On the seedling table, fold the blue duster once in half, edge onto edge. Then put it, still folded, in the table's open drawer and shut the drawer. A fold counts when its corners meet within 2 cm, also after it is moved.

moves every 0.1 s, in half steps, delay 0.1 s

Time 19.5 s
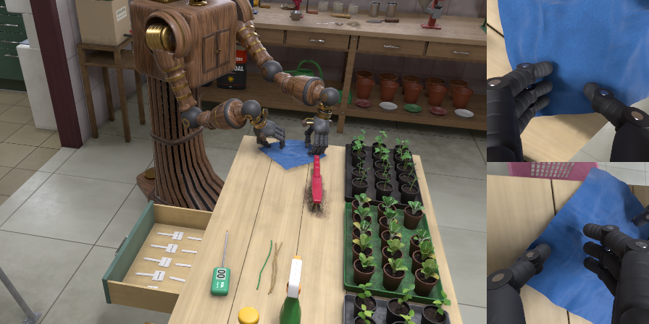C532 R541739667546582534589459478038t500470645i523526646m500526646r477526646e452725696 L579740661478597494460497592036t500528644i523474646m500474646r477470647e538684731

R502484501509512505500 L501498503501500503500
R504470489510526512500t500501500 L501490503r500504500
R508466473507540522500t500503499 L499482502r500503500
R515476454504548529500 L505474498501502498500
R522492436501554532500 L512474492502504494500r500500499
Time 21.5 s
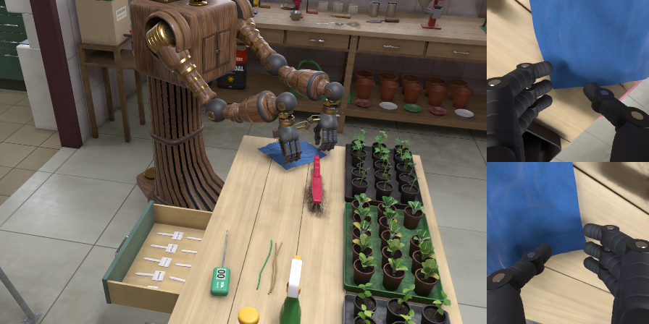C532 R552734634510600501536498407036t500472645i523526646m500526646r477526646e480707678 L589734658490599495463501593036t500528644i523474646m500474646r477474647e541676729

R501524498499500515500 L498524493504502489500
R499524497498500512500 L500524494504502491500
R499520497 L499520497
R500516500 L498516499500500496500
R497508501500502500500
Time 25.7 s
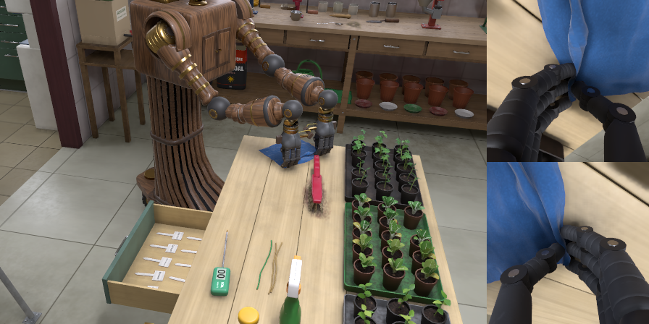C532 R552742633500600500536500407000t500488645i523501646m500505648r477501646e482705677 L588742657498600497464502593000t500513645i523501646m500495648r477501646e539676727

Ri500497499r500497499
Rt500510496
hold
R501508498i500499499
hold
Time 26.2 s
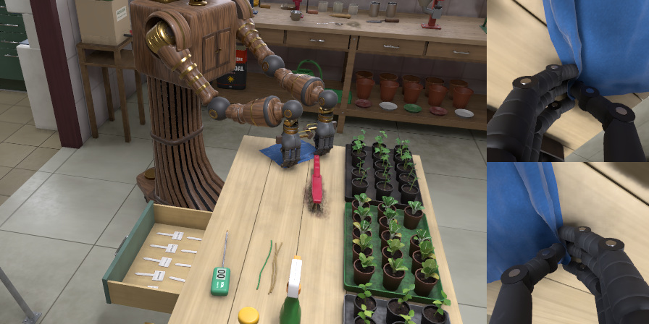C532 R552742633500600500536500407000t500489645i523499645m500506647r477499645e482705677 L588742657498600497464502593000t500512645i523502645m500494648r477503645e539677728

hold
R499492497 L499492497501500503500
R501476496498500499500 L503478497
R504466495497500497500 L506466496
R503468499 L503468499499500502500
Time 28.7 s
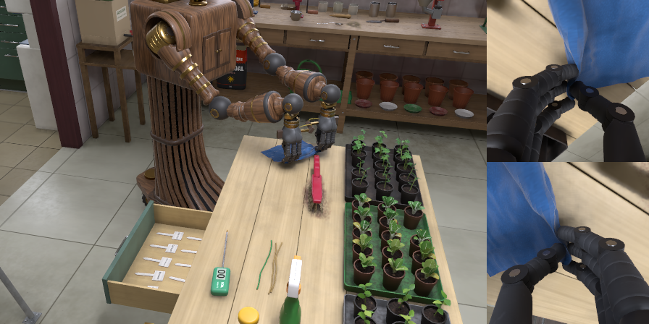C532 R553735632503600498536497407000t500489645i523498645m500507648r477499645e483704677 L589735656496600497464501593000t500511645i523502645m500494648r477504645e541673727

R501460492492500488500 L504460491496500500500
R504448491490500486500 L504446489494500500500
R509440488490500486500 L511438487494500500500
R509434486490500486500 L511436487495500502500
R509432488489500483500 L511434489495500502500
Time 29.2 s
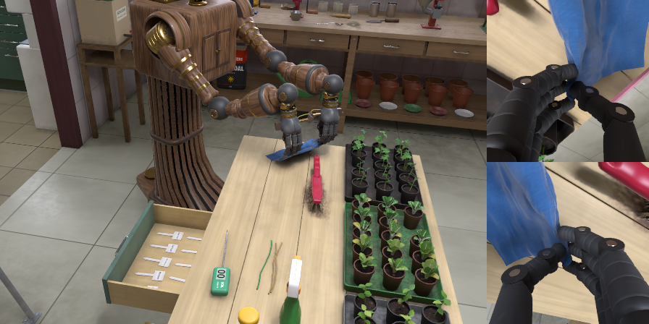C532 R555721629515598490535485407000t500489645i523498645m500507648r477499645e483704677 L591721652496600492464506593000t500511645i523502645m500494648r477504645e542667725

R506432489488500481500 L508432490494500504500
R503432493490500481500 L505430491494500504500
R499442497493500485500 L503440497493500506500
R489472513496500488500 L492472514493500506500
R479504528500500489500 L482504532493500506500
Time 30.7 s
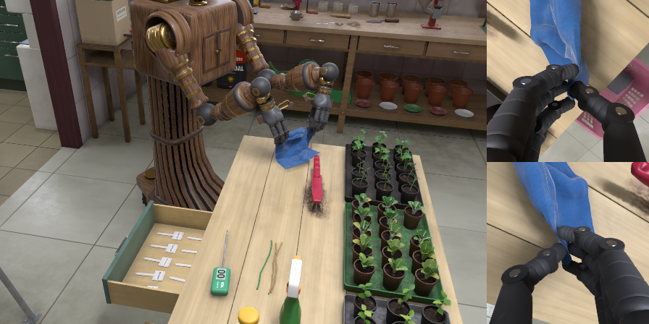C532 R544721645539592499533485407000t500490645i523498645m500507648r477499645e468718689 L580721669479593471462520590000t500511645i523503645m500494648r477504645e533698740

R500500500
hold
hold
hold
hold
R498498499 L503500499
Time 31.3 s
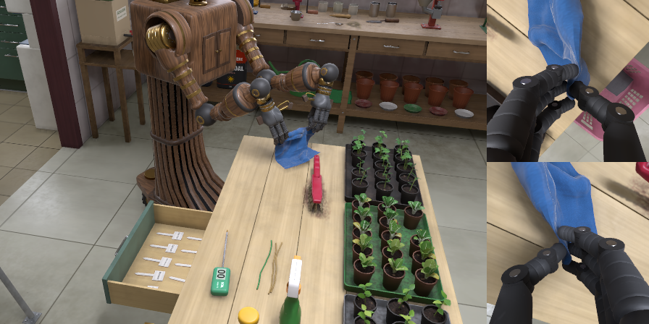C532 R544721645538592499533485407000t500490645i523498645m500507648r477499645e468718689 L580721669479593471462520591000t500511645i523503645m500494648r477504645e533697740

hold
hold
R499498502
hold
R496498505501500498500 L498498506496500500500
R489498513502500494500 L490496515489498500500
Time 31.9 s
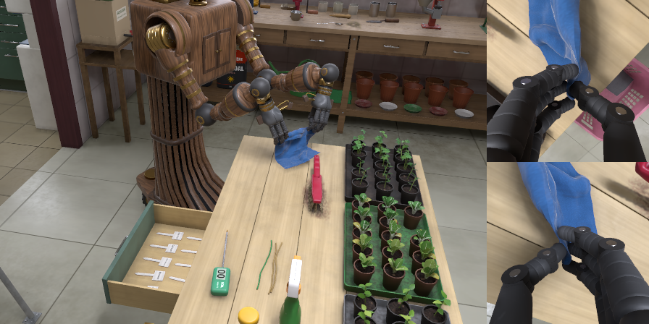C532 R544721645538592499533485407000t500490645i523498645m500507648r477499645e468718689 L581721669479593471462520591000t500511645i523503645m500494648r477504645e534697740

R483496521505500491500 L484496526485498501500
R479496528508500490500 L482496532482498502500
R478494530508498490500 L479496533482498502500
R478496530510498491500 L479496533485498501500
R483498528509498493500 L484496530487498500500
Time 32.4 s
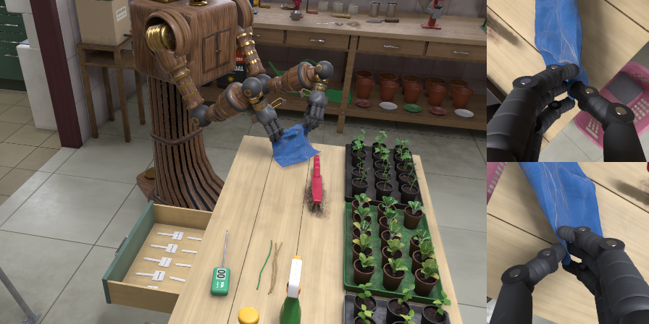C532 R539720652546589505533488406000t500490645i523498645m500507648r477499645e460722693 L576720676479588457460533586000t500511645i523502645m500493648r477504645e527709749

R487498523507498494500 L486498525489498500500
R489496517506498496500 L489498517493498502500
L494498511
R497500501
hold
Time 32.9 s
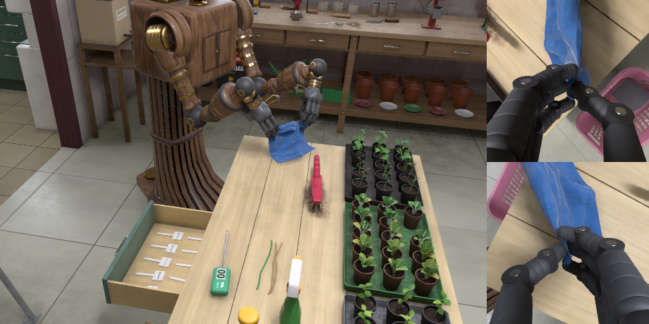C532 R536719656549586510534491406000t500490645i523498645m500507648r477499645e457723694 L573719681480584450459539582000t500511645i523502645m500493648r477504645e525713753

R498500499 L499500497
hold
R498496499 L500494500
R500486500e500486500 L500484500e500486500
R500468500e499468502 L500470500e499468502
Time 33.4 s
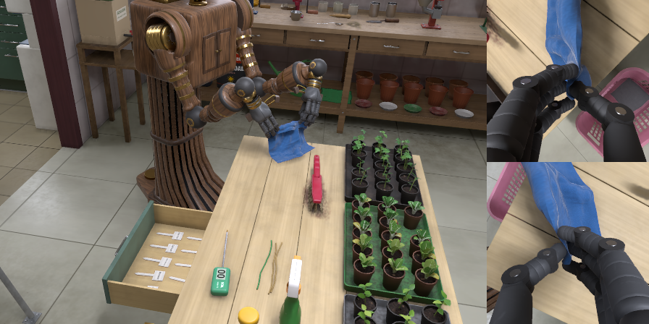C532 R536719656549586510534492406000t500490645i523498645m500507648r477499645e457722693 L573719680480584450459538583000t500511645i523502645m500493648r477504645e525711753

R499454502e500458500 L499456502e500458500
R497448501e505456498 L499446502e503456497
R500452500e503458497 L500450500e503458497
R500458500e501460498 L500458500e500460500
R500460500e498460499 L500462500e499462502
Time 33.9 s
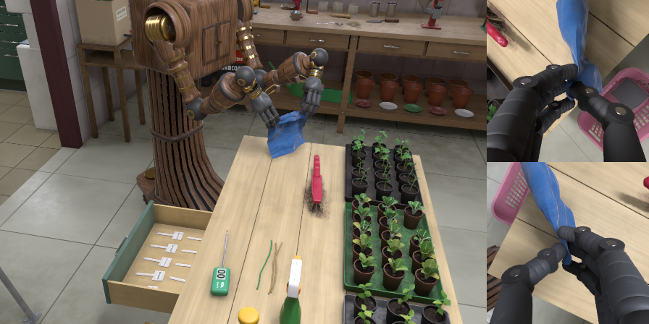C532 R536707656549586510534492406000t500490645i523498645m500507648r477499645e458710693 L573706680480585450459538582000t500511645i523502645m500493648r477504645e525699753

R497460501e498460499 L499460502e499460502
R497468501e495462502 L499468502e497462503
R499484497e490474503 L498484499e495476502
hold
L501500498
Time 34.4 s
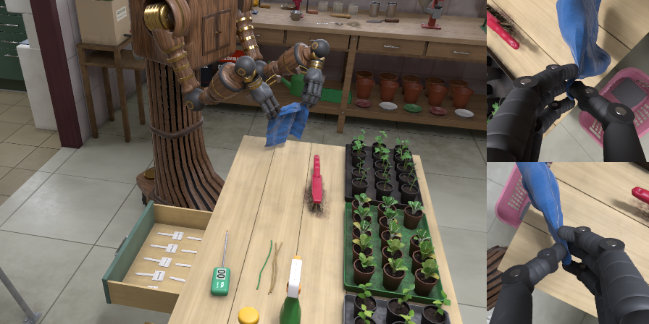C532 R536699656549586510534491406000t500490645i523498645m500507648r477499645e457703694 L573699681480584450459539582000t500511645i523502645m500493648r477504645e524692753

hold
hold
hold
L499498504
R501498503
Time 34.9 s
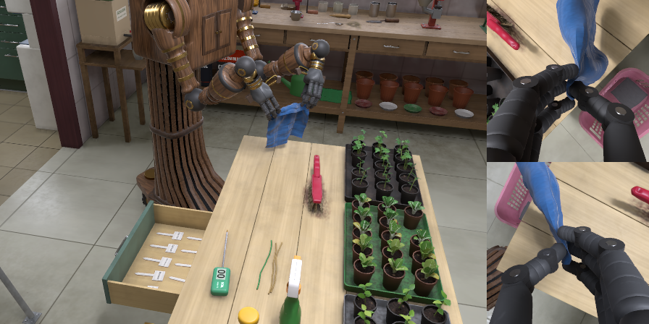C532 R536699656549586510533492406000t500490645i523498645m500507648r477499645e457703694 L573699680480584450459539583000t500511645i523502645m500493648r477504645e525692753

hold
R503498499 L503498499
R508492495499500497500 L511494493503500497500
R518486487 L520490486507500494500
R529482481496500500500 L527486478509500493500
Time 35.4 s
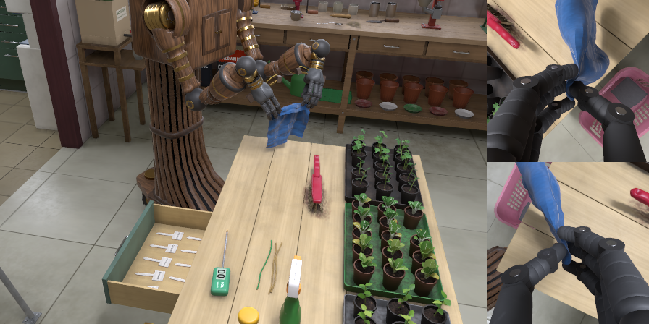C532 R538698656550586509533491406000t500490645i523498645m500507648r477499645e459702692 L575698680481586452459538583000t500511645i523503645m500493648r477504645e526690751

R537478476493502502500 L534484472514500490500
R544476469492502505500 L541484464519500490500
R546478464488504508500 L544486457521500489500
R544482457486504514500 L542488452522500487500
R542488452484504520500 L538492450523500485500
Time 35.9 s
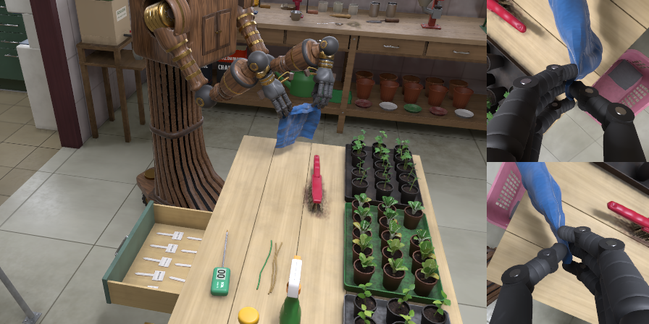C532 R549693647545589501532485407000t500490645i523498645m500507648r477499645e473694687 L586695670489594467462527589000t500511645i523503645m500493648r477504645e535675739

R538492450483506523500 L534494449523500483500
R535494453482506525500 L530494447521500484500
R533498457485506524500 L528496455516498485500
R530500464487504523500 L524500464512498485500
R522498476491504518500 L518500475509500488500
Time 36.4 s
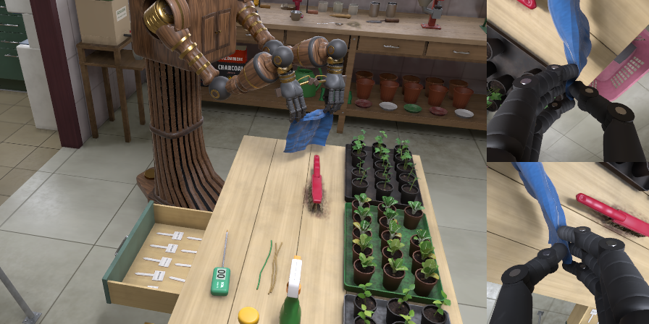C532 R559692633523596486532479408000t500490645i523498645m500507648r477499645e487681682 L595694657502599486465514593000t500511645i523503645m500493648r477504645e540656728

R512496485495502513500 L511498483505502491500
R503496493
hold
R497500501498502499500
R496500499 L498500499
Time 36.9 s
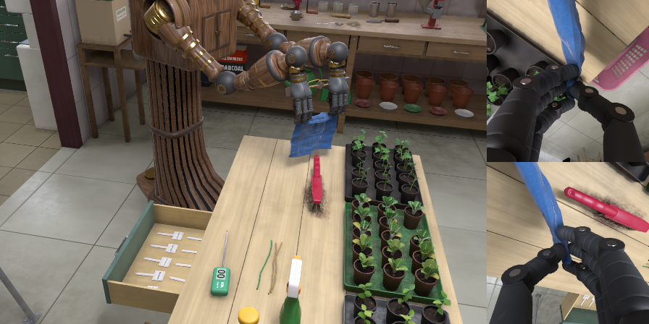C532 R561691630515597483533479408000t500490645i523498645m500507648r477499645e490678681 L597694654507599490466512593000t500511645i523503645m500493648r477504645e541652726

hold
hold
hold
hold
R499498502 L499498502
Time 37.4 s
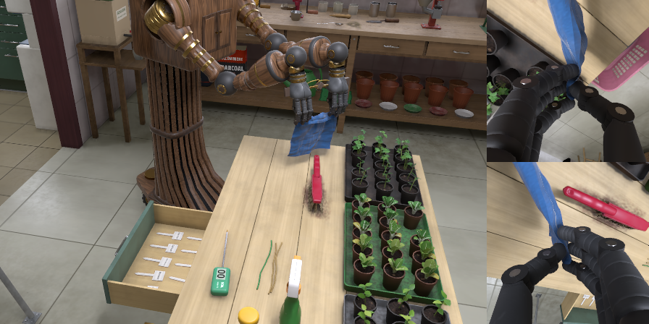C532 R561692630515597482532478408000t500490645i523498645m500507648r477499645e490678681 L597694654507599489466512593000t500511645i523503645m500493648r477504645e541652727

hold
R499498502 L499498502
R497504497502500501500 L499504497
R494512498504498500500 L496512499503500503500
R492520503508498497500 L495520502505500504500
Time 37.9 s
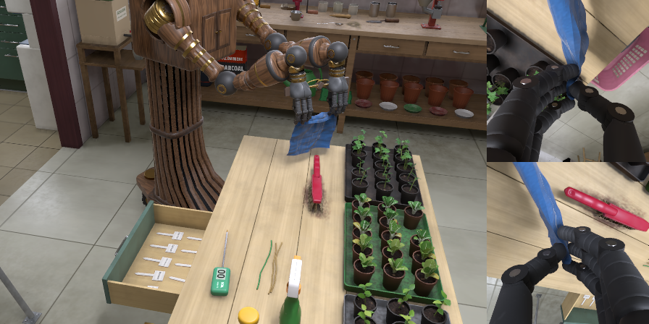C532 R561692630515597483532479408000t500490645i523498645m500507648r477499645e489679680 L597695654507599490466512593000t500511645i523503645m500493648r477504645e541651726

R488530508511498493500 L493526508506498507500
R484534515511496493500 L488530515510498508500
R481532523513496494500 L485532522512500509500
R480530529513496494500 L482530530512500509500
R479528533513496494500 L481528533514498509500
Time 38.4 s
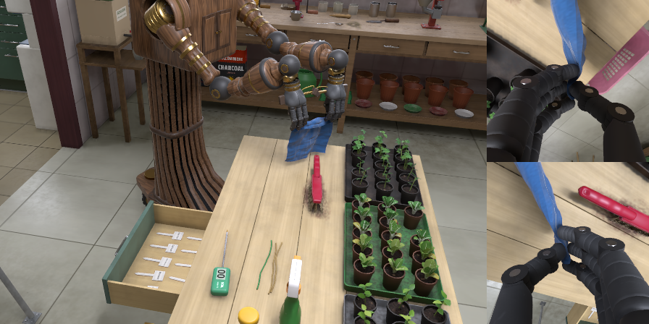C532 R557701634521598494534487407000t500490645i523498645m500507648r477499645e482686681 L593703658500600498465501594000t500511645i523503645m500493648r477504645e541652727

R476528534513496494500 L481526533514498509500
R477528532512498496500 L479526533512500509500
R478528530511498498500 L477524532512500507500
R478530530511498500500 L480524531514500508500
R482534530513500500500 L482528530514500507500
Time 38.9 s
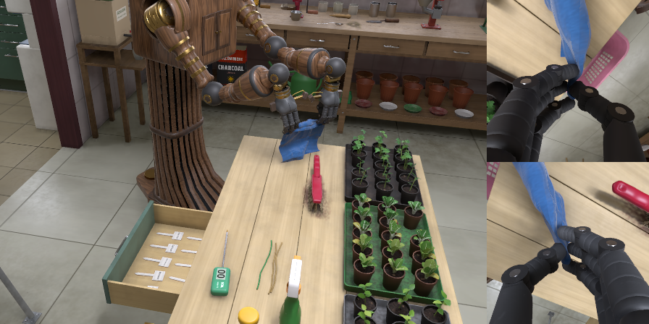C532 R551709643525597506536496407000t500490645i523498645m500507648r477499645e474693685 L587710667492599511465487593000t500511645i523503645m500493648r477504645e540656728

R485534529513500499500 L484530530514500507500
R484532526513498499500 L482530530512500507500
R482530525511498500500 L481526527512500507500
R483526522509500499500 L485522522511500506500
R488518515507500498500 L490516515507500505500
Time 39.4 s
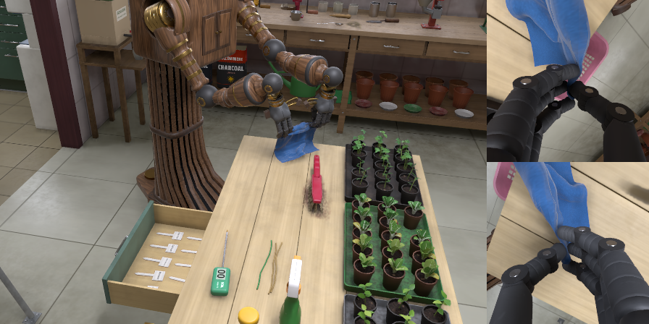C532 R546718651525595517537507407000t500490645i523498645m500507648r477499645e468697688 L583718675485596523466473590000t500511645i523503645m500493648r477504645e539659729

R492512510504500500500 L492510510506500502500
R497504503
R498500499502500501500
hold
L499498502
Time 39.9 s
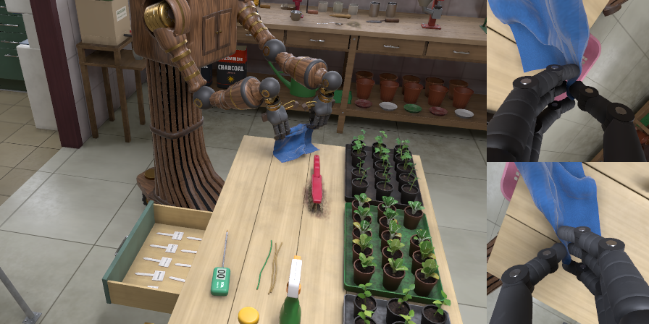C532 R545720653525595520537510408000t500490645i523498645m500507648r477499645e466698688 L582721677483595526466470589000t500511645i523503645m500493648r477504645e539659730

R499498502
R498500499 L499500497
hold
hold
hold
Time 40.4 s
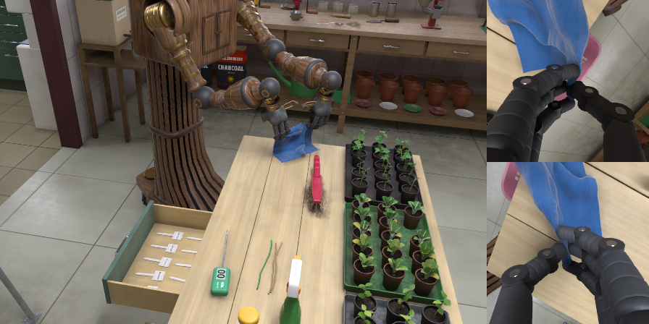C532 R545720653525595520537510408000t500490645i523498645m500507648r477499645e466698688 L581721676484595526466470589000t500511645i523503645m500493648r477504645e539659729

hold
R498498493495500502500 L498498493495500502500
R495498485490500505500 L495500485490498503500
R493498480486500508500 L494500481490498505500
R491498477486500508500 L491500477487498506500
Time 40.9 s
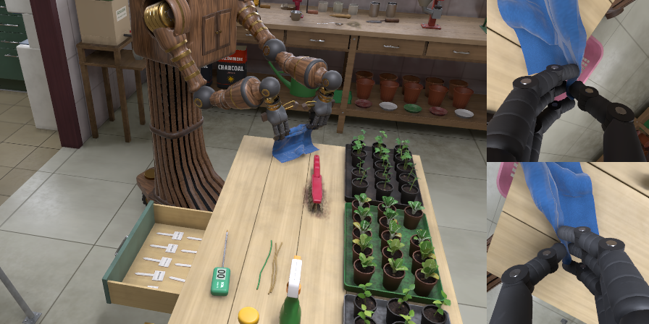C532 R544720651523596516537507407000t500490645i523498645m500507648r477499645e467698688 L581720674482596522466473590000t500511645i523503645m500493648r477504645e539659729

R490498477486500508500 L490496477488498504500
R489498477486502508500 L489496479488496504500
R494498483487500506500 L494498483488496504500
R497500486490500505500 L499502487492498504500
R499500491494500504500
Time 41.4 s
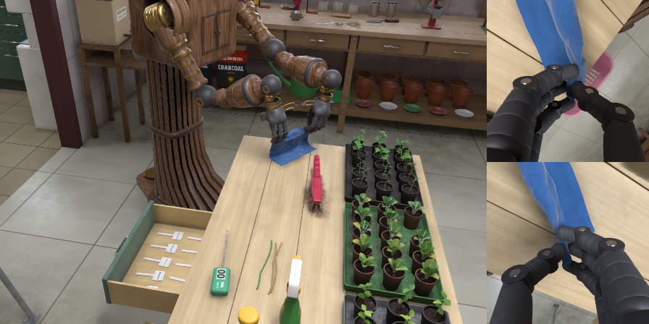C532 R542720644517599503536497407000t500490645i523498645m500507648r477499645e469697689 L578720668477597510465482592000t500511645i523503645m500493648r477504645e539659729

L499498497498500499500
L498498499498500499500
hold
hold
R499500502
